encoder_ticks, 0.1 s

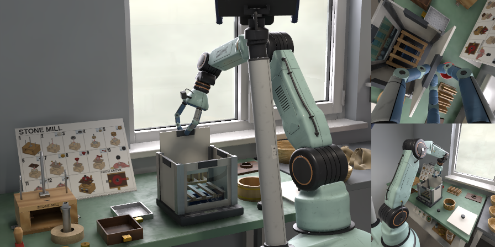R joints 1 18 80 25 71 -2, 529 90 267, 5 40 -92, 99 -13 0, 14, tips 0 -15 146, 13 8 146, -12 8 146. Torso joints 231. Base. Camera -1037 1006 665, 85 -49 -20, -51 -86 -2
2061,2257,2955,2333,2859,2026,14,0,-15,146,13,8,146,-12,8,146,231,0,0,2048

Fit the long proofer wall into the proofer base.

2060,2271,2999,2342,2805,2000,0,0,-3,140,10,1,143,-7,0,142,231,0,0,2048
